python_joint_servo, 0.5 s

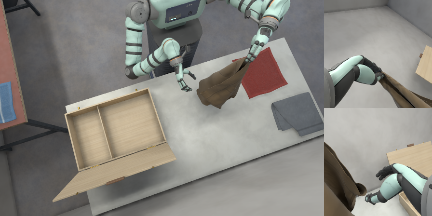R joints 50 32 -25 135 52 -123 154, 486 -98 1246, 63 61 -48, 74 -66 14, 54, tips 13 6 105, 18 73 105, 4 73 105. L joints 94 43 -20 86 89 -81 41, 539 61 1524, 53 -46 -71, -54 46 -71, 0, tips 16 -41 102, 19 -46 106, 6 -41 103. Torso joints 335. Base. Camera 749 -350 2243, -19 7 -98, 32 95 1
right.servo_j([0.866, 0.563, -0.430, 2.360, 0.905, -2.148, 2.680])
right.gripper.move(0.054)
right.move_thumb(0.013, 0.006, 0.105)
right.move_index(0.018, 0.073, 0.105)
right.move_middle(0.004, 0.073, 0.105)
left.servo_j([1.645, 0.750, -0.341, 1.495, 1.558, -1.412, 0.722])
left.gripper.move(0.000)
left.move_thumb(0.016, -0.041, 0.102)
left.move_index(0.019, -0.046, 0.106)
left.move_middle(0.006, -0.041, 0.103)
torso.move(0.335)
base.move(0.000, 0.000, 0.000)

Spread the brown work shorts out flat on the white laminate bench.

right.servo_j([0.866, 0.554, -0.433, 2.354, 0.894, -2.145, 2.674])
right.gripper.move(0.055)
right.move_thumb(0.012, 0.005, 0.104)
left.servo_j([1.647, 0.751, -0.341, 1.494, 1.560, -1.414, 0.723])
left.move_thumb(0.019, -0.071, 0.080)
left.move_index(0.015, -0.017, 0.089)
left.move_middle(0.004, -0.032, 0.098)
